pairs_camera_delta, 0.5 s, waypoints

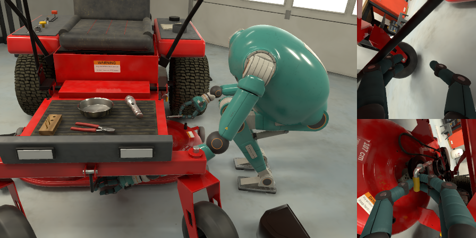R 22 -24 1816, -83 56 -3, -55 -82 -16, 8, tips 0 -13 145, 12 12 146, -12 12 146. L -329 295 1336, -94 33 -5, 15 56 81, 55, tips 0 37 145, 12 -36 147, -12 -36 147. Base. Camera 1086, 5 -89 -46

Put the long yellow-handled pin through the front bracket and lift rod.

R: position x=+0 y=+0 z=+0 grip=-8 thumb thumb_x=+0 thumb_y=+23 thumb_z=-12 index index_x=+0 index_y=-20 index_z=-10 middle middle_x=+0 middle_y=-20 middle_z=-10 | L: position x=-30 y=-29 z=+53 rotation rx=-0.5 ry=+3.6 rz=+1.5 grip=+1 index index_x=+0 index_y=-2 index_z=-1 | base forward=+0 left=+1 turn_left=+3.7
